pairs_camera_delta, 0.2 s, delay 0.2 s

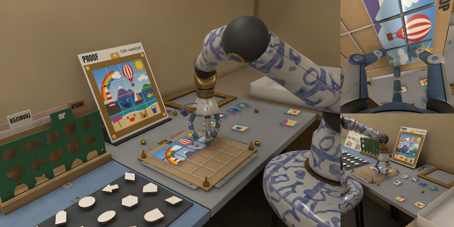R 124 80 1039, 5 92 38, -4 -38 93, 56, tips 0 -36 146, 32 18 146, -31 18 147. Base. Camera 1321, -6 -93 -37

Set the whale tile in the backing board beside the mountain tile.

position x=+10 y=-26 z=+11 grip=+7 thumb thumb_x=+0 thumb_y=-4 thumb_z=+0 index index_x=+3 index_y=+2 index_z=+0 middle middle_x=-3 middle_y=+2 middle_z=+0 | base forward=+0 left=+0 turn_left=+0.0
